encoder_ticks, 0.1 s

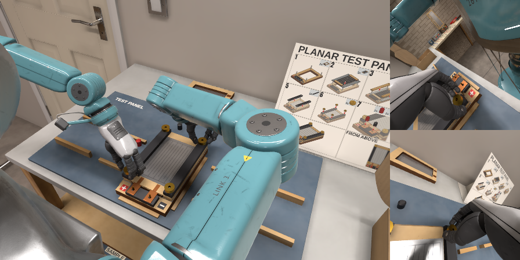R joints 102 11 -102 86 59 -92 111, 576 -66 67, 0 -1 -100, 82 -57 0, 18, tips 22 31 125, 21 63 126, 4 64 125. L joints 112 38 -113 117 114 -39 -36, 386 55 68, 0 0 -100, 16 99 0, 32, tips 16 -23 124, 24 -70 126, 6 -70 125. Torso joints 267. Base. Camera 64 -313 614, 66 35 -67, 47 -88 0
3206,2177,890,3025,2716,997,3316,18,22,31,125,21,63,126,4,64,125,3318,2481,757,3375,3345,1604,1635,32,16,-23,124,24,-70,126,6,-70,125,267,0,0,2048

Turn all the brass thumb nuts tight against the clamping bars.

3207,2177,890,3027,2716,996,3318,0,22,54,120,20,44,119,5,46,116,3319,2482,757,3377,3344,1605,1637,32,15,-23,124,24,-70,125,6,-70,125,267,0,0,2048
